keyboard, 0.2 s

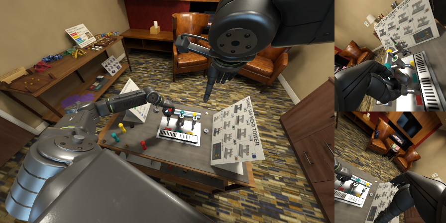R 127 204 258, 0 100 0, 49 0 87, 81, tips 13 -10 103, 18 89 104, 3 90 105, -11 90 102, -24 88 86. L 9 561 449, 0 100 0, -95 0 -31, 26, tips 16 -19 104, 19 -58 105, 3 -57 105, -8 -33 49, -18 -33 44. Base. Camera 773, 0 77 64, 100 0 0

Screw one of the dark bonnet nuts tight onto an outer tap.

L> e2 x14 thumb -1 0 0 ring -1 -1 -2 little 0 -1 -1
